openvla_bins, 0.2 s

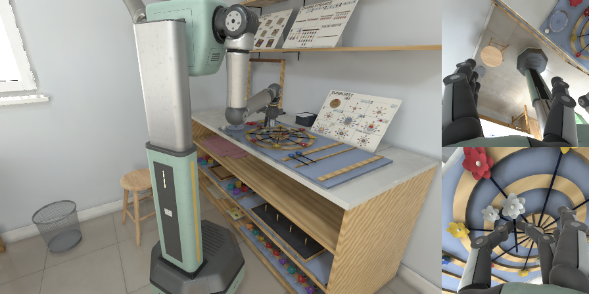R 291 -98 1350, 2 88 47, 7 -47 88, 0, tips 0 -11 145, 23 78 145, 0 7 147, -23 78 145. L -222 -598 1438, 1 92 38, 84 19 -50, 126, tips 0 76 145, 23 -74 147, 0 -74 147, -23 -74 147. Base. Camera 1308, -2 -92 -38

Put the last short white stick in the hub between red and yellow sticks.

113 133 154 129 107 119 0 128 128 128 128 128 128 128 128 128 128 128 128 128 128 128 128 128 128 255 128 128 128 128 128 128 128 128 128 128 128 128 128 128 128
